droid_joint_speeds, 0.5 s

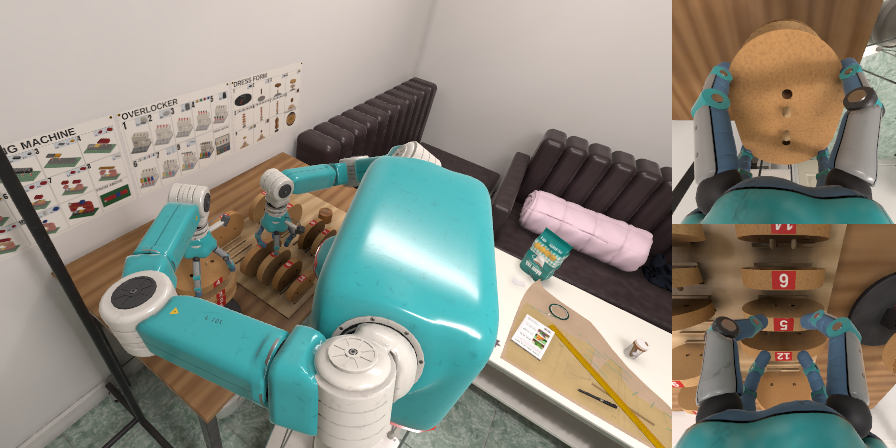R joints 32 47 -42 119 59 -101 33, 358 -244 149, -1 2 -100, 89 46 0, 51, tips 0 -32 123, 32 0 124, 0 32 123, -32 0 123. L joints 80 14 -73 73 -101 87 -79, 458 -21 218, 0 0 -100, -88 -47 0, 126, tips 0 73 122, 68 0 124, 0 -67 124, -70 0 123. Torso joints 527. Base. Camera 58 477 917, 13 -75 -65, -95 -28 13

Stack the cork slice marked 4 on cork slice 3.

[-0.06, -0.03, -0.08, -0.10, -0.13, 0.11, -0.06, 0.60, 0.000, 0.000, 0.000, 0.000, 0.000, 0.000, 0.000, 0.000, 0.000, 0.000, 0.000, 0.000, -0.03, -0.01, -0.01, -0.02, -0.02, -0.04, 0.00, 0.12, 0.000, 0.000, 0.000, 0.002, 0.002, 0.002, -0.002, -0.001, 0.002, 0.000, 0.000, 0.000, 0.000, 0.000, 0.000, 0.000]
